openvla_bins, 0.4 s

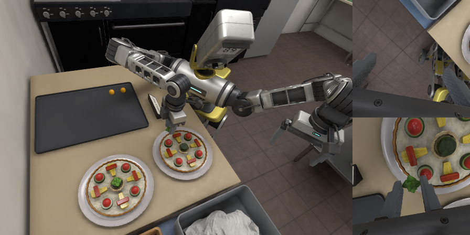R -24 39 751, -15 66 74, 39 73 -56, 29. L 346 98 573, -14 66 74, -83 -48 27, 110. Base. Camera 675, 14 -66 -74

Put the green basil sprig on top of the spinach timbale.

168 159 112 130 125 123 66 128 128 128 128 128 128 255 128 128 128
